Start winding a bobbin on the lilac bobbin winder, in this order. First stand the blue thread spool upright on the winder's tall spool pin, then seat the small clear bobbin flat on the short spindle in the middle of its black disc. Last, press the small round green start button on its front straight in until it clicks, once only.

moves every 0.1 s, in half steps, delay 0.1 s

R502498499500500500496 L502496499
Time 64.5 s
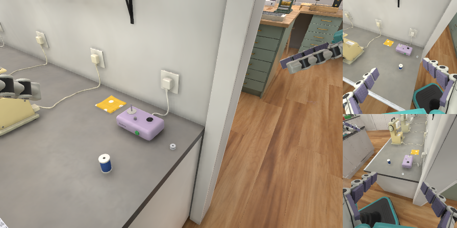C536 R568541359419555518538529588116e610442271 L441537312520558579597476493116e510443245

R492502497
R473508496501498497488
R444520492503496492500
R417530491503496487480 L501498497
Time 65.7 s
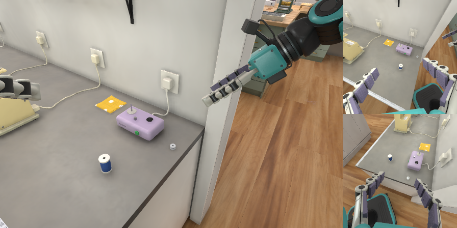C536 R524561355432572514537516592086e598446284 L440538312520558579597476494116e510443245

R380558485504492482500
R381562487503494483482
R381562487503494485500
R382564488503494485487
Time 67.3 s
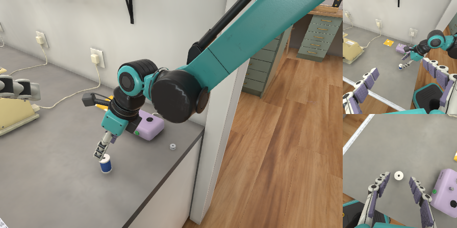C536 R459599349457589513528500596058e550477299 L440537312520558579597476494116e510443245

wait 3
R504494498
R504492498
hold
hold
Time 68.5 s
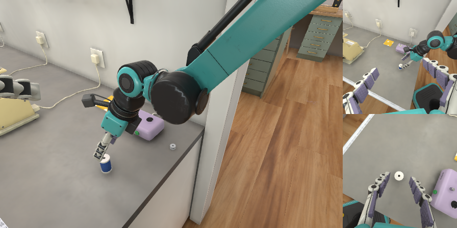C536 R458602349457589513528500596058e549479300 L440538312520558579597476494116e510443245

R487558502
R490552503
R494540501
R496528500
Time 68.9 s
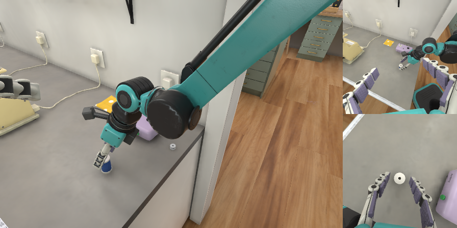C536 R456611350457589513528500596058e544487303 L440538312520558579597476494116e510443245

R497516499
hold
hold
R502498499500500500460
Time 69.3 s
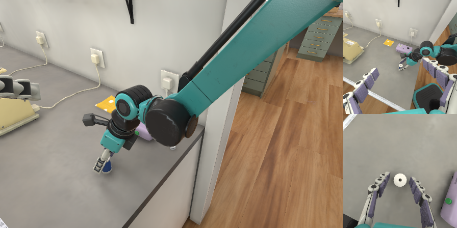C536 R456614350457589513528500596058e543489303 L440538312520558579597476493116e510443245

R502496499500500500460
R502496499500500500460
hold
R502496499501500502460
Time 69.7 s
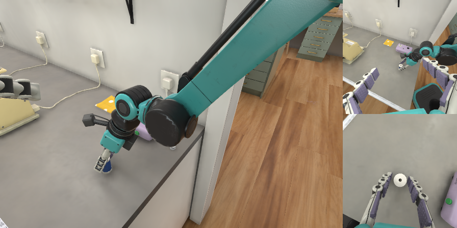C536 R456614350457589512528500596032e543489303 L440538312520558579597476493116e510443245

R502496499501500502490
R502494499500500500490
R502478499500500500490
R504458503
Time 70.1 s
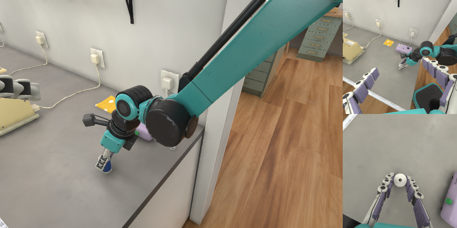C536 R456614350457589513528500596031e544489303 L440538312520558579597476493116e510443245

R510434520500504500500
R518416540500508500500
R528408564501512502500
R535408583501514502500
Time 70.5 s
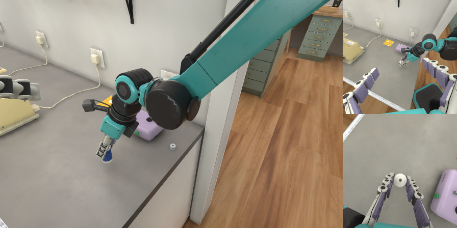C536 R458600357457589514532500595031e549481303 L440538312520558579597476493116e510443245

R540418596501516502500
R542430604500516500500
R543448611501520502500
R546464616503522501500
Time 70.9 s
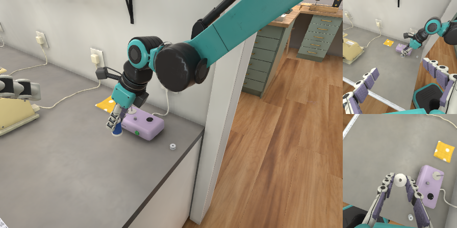C536 R464590373459589517540501592031e556476306 L440538312520558579597476493116e510443245

R547480615503522501500
R545490610502520499500
R536496587500516500500
R525496559500512500500
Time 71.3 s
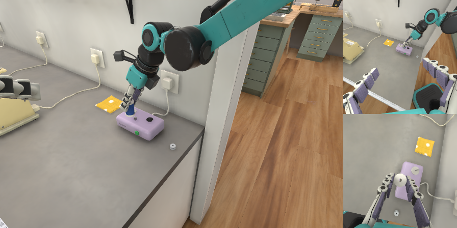C536 R471588391461589522551500586031e559479313 L440538312520558579597476494116e510443245

R517496534
R511496517
R506496508
hold
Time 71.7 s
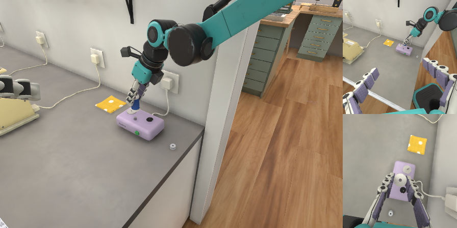C536 R473588396462589524553500585031e559481314 L440538312520558579597476493116e510443245

hold
R502496499
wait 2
R497496511
R488498524
R478498545
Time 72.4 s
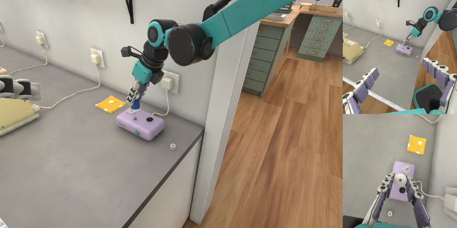C536 R473588397462589524553500585031e559482315 L440537312520558579597476493116e510443245

R471500557
R473500557
R478500545
R488504529
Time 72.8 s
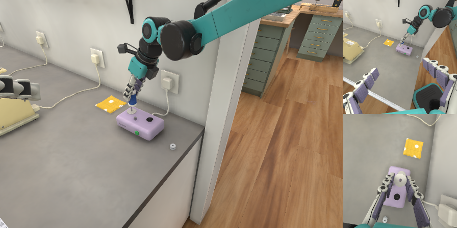C536 R468588407462590523553501585031e557491320 L440538312520558579597476494116e510443245

R494506514
R498510505
R501514502
R502518499
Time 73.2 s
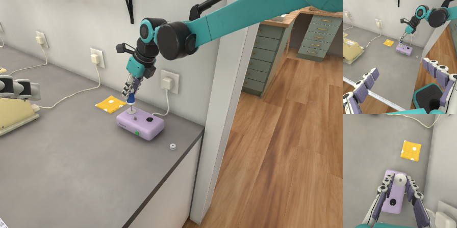C536 R466591409462589524553500585031e556494321 L440538312520558579597476494116e510443245

R502524499
R502530499
R502536499
R504532498
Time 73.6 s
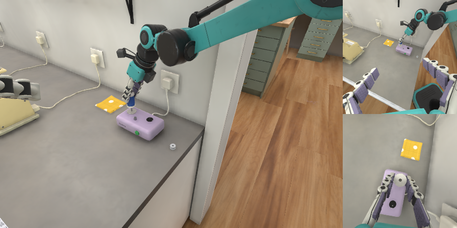C536 R466595409462589524553500585031e555497322 L440538312520558579597476494116e510443245

R504526498
R504514498
hold
hold
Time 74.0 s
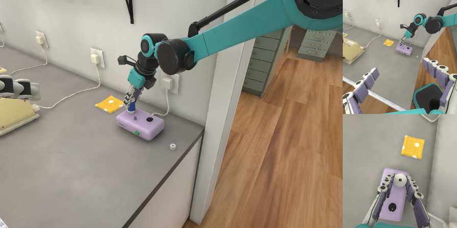C536 R467600409462589524553500585031e554499323 L440538312520558579597476493116e510443245

hold
R502496499500500500517
hold
hold
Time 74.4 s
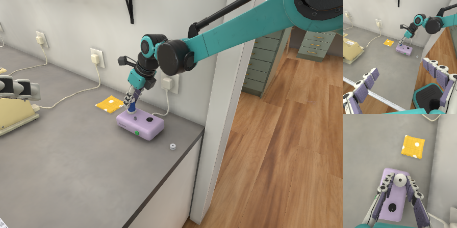C536 R467600409462589524553500585048e554499323 L440538312520558579597476493116e510443245

R501496497
R503488496
R506472495
R513448491
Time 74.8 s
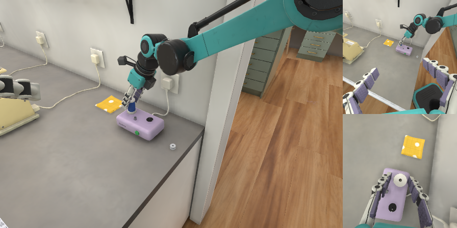C536 R467599409462589524553500585048e554498322 L440538312520558579597476493116e510443245

R523426484
R541432470
R562464450500502500500
R579502435
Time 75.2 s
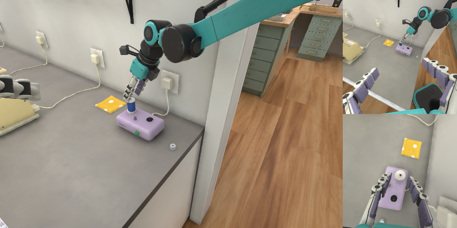C536 R472589405462589524553500585048e559486319 L440538312520558579597476493116e510443245

R591526422499502498500
R593536419498502496500
R595540418
R595544418498504496497
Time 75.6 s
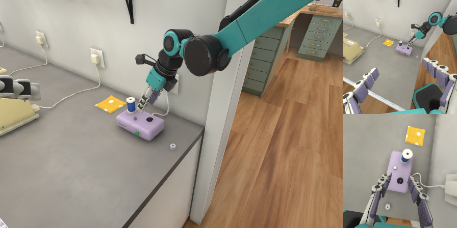C536 R487594392463589525554500584048e564477314 L440538312520558579597476493116e510443245

R594550421
R591554422496502497500
R584556428496502497497
R572550439
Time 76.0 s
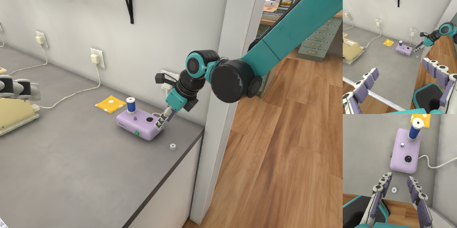C536 R502603379464590525556500583042e566474314 L440538312520558579597476493116e510443245

R555538454
R536524470498500496500
hold
hold
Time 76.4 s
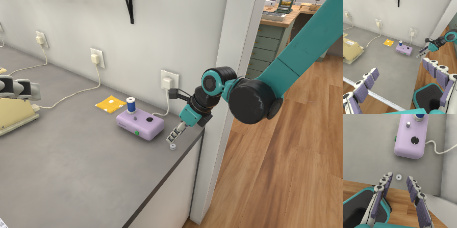C536 R510609373465590524556500583042e566475315 L440538312520558579597476493116e510443245

hold
R502498499
hold
R502500499
R500512500
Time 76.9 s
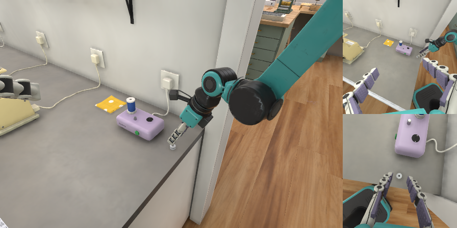C536 R510609373465591524556500583042e566475315 L440538312520558579597476493116e510443245

R496526502
R493540504
R491546505
R493542504
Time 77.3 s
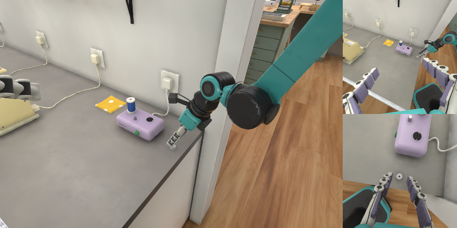C536 R509615374465591524556500583042e564480318 L440538312520558579597476494116e510443245

R495534503
hold
R500508500
R502500499
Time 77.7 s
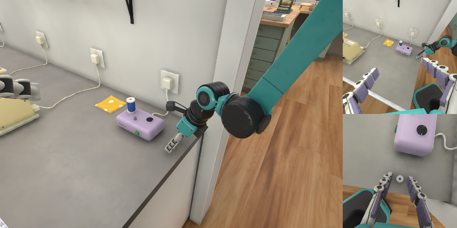C536 R508620374465591524556500583042e562484319 L440538312520558579597476494116e510443245

R502498499500500500460
R502496499500500500460
R502496499500500500460
hold
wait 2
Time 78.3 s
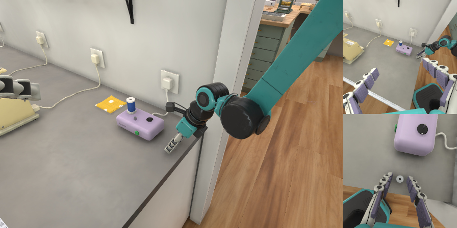C536 R508620374465591524556500583038e562484320 L440538312520558579597476493116e510443245

R502496499500500500462
hold
R502494499
R502480499
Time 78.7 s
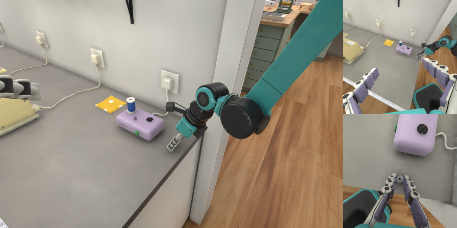C536 R508620374465591524556500583019e562484319 L440538312520558579597476493116e510443245

R501460502
R491434509
R481414521
R464406536501500502500
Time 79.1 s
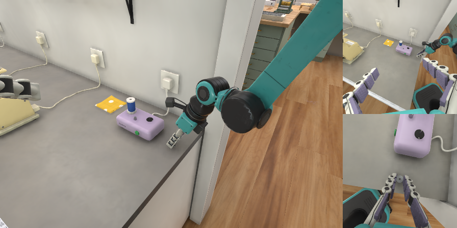C536 R506611376466591523556500583018e564478316 L440538312520558579597476493116e510443245

R451410550
R439432560
R434456565
R445478555501498502500
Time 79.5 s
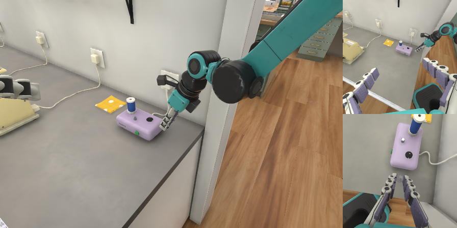C536 R498600384466591523556500583018e565475314 L440538312520558579597476493116e510443245

R461490538
R478496523
R488496513
hold
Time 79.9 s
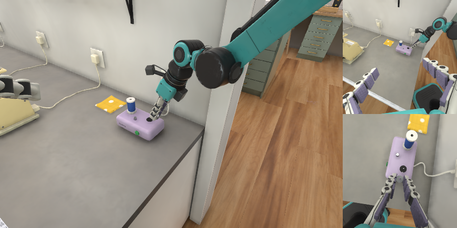C536 R492599390465591523555500583018e564478316 L440538312520558579597476493116e510443245

hold
hold
hold
R493498508
R484500517
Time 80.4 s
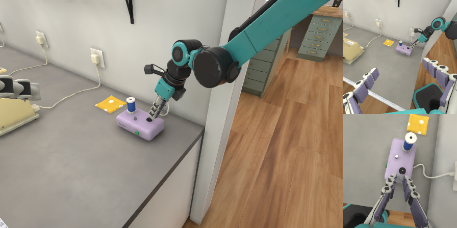C536 R491599391465591523555500583018e563478316 L440538312520558579597476493116e510443245

R477502525
R476504528
R480506522
R488508513
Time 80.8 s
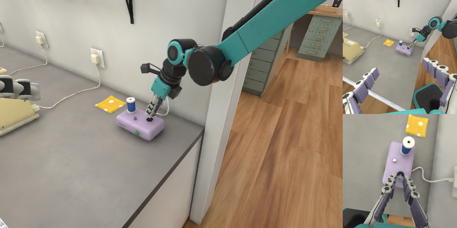C536 R487600396465591523555500583018e562482318 L440538312520558579597476494116e510443245

R496510505
R501512502
R502514499
R502516499
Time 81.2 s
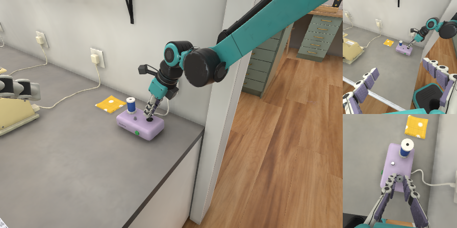C536 R486602396465591523555500583018e561485319 L440538312520558579597476493116e510443245

R502516499
R502516499
hold
hold
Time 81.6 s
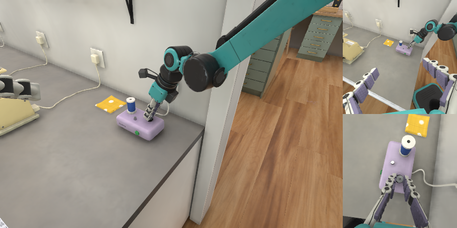C536 R486606397465591523555500583018e560487320 L440538312520558579597476494116e510443245

hold
hold
R502498499500500500515
hold
hold
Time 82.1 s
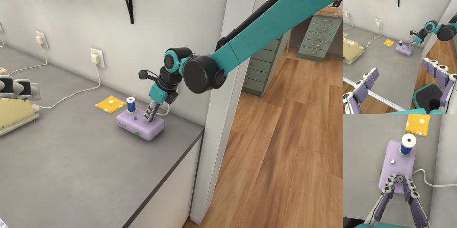C536 R486606397465591523555500583030e560487320 L440538312520558579597476493116e510443245

hold
R502486499
R504468498
R498454492503498496493
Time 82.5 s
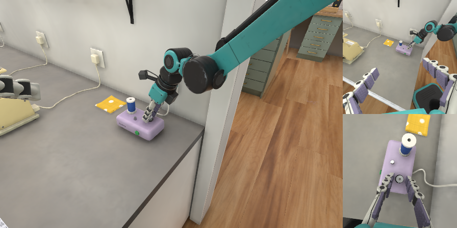C536 R486605397465591523555500583034e560486320 L440538312520558579597476493116e510443245

R488452481504496487500
R475464468508490476483
R463480458510486466500
R458492452513484460492
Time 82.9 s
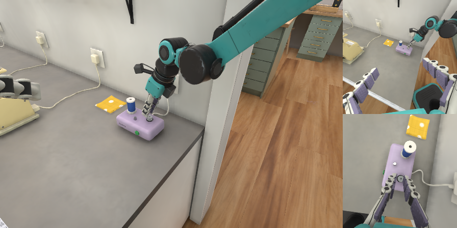C536 R482599392475593525551491586017e558483315 L440538312520558579597476494116e510443245

R456498448515484459500
R457500446514484457493
R457500446514484457500
R455500447514484457500
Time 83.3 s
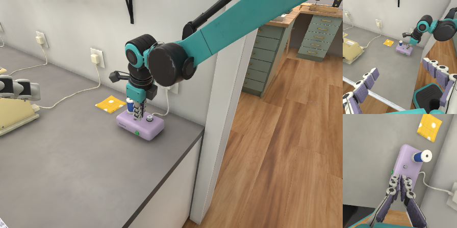C536 R475599384496595531538473589000e548487309 L440538312520558579597476494116e510443245

R456500448514484457500
R461512455512486462500
R470536464508488471500
R482552478505492484500
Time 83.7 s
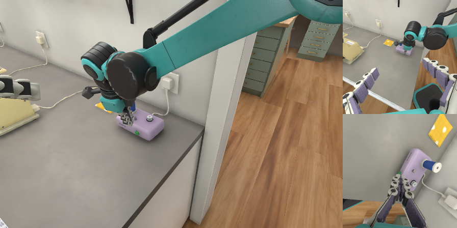C536 R468600377512592537524461589000e539497304 L440538312520558579597476494116e510443245

R492556488503496492500
R500542496
R503524496
hold
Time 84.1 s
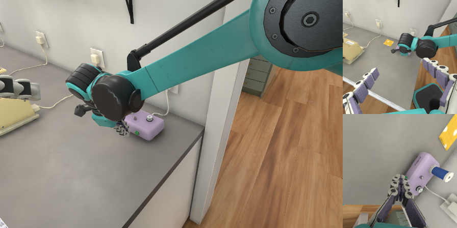C536 R466609375517591539520458589000e536505303 L440538312520558579597476494116e510443245

hold
hold
hold
R505508504
R507520510
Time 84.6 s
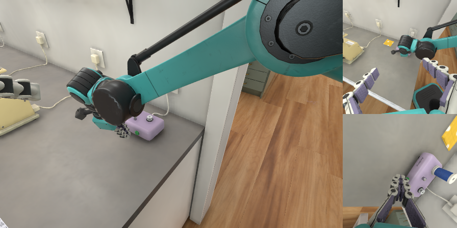C536 R466610375517591539520458589000e536505304 L440538312520558579597476494116e510443245

R513526516
R514524520
R517514520
R518506522
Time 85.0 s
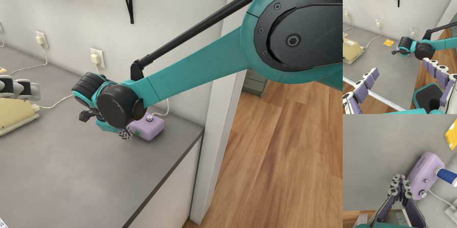C536 R468615378517591539520458589000e536508306 L440538312520558579597476493116e510443245

R516500519
R513498516
R511496512
R510496511
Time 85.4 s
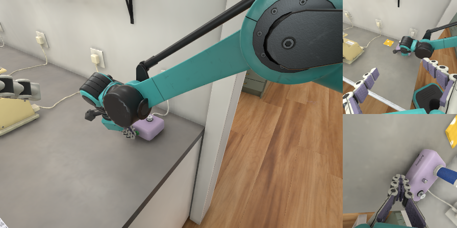C536 R470616381516591539520459589000e537509307 L440538312520558579597476493116e510443245

hold
hold
hold
hold
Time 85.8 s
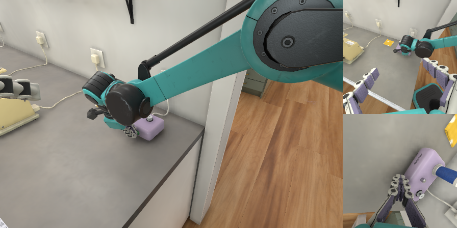C536 R471616382516591539520459589000e537509308 L440538312520558579597476494116e510443245

hold
hold
hold
R495496487
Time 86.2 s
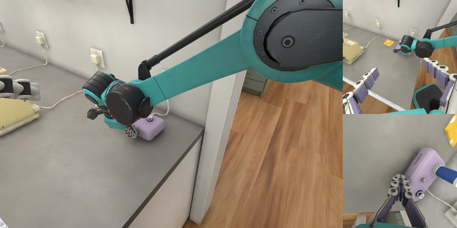C536 R471616382516591539520459589000e537509308 L440538312520558579597476493116e510443245

R486492473502500499514
R477480460
R474460457500500500538
R478428462
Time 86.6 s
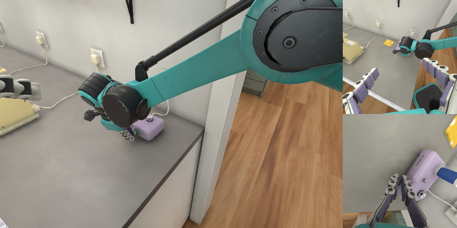C536 R468613377517590539519458589026e536507305 L440538312520558579597476493116e510443245

R483400471500500500540
R489386479500500500540
R491388482500500500540
R495408487500500500531
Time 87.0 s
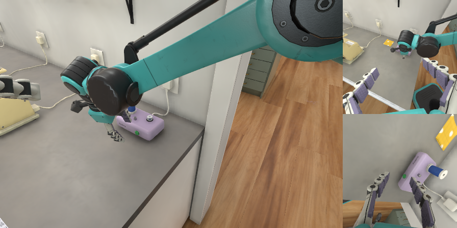C536 R465599373517591539519458589087e538496301 L440538312520558579597476493116e510443245

R498432492
R500460496
hold
hold
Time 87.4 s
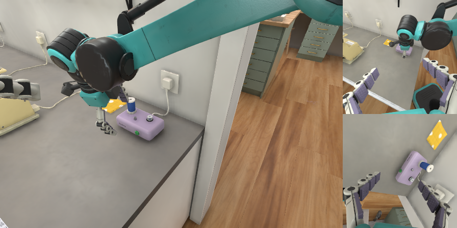C536 R464588372517591539519458589104e540492299 L440538312520558579597476493116e510443245

hold
hold
hold
hold
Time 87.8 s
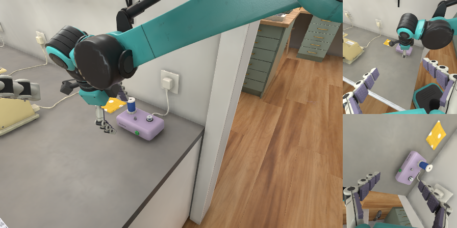C536 R464588372517591539519458589104e539492299 L440538312520558579597476494116e510443245

hold
hold
hold
hold
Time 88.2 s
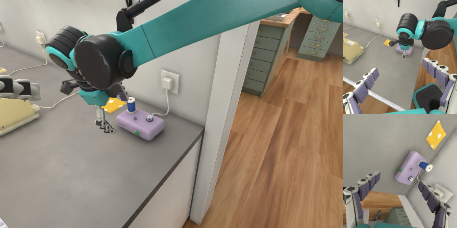C536 R464588372517591539519458589104e539492299 L440538312520558579597476494116e510443245

hold
hold
hold
hold
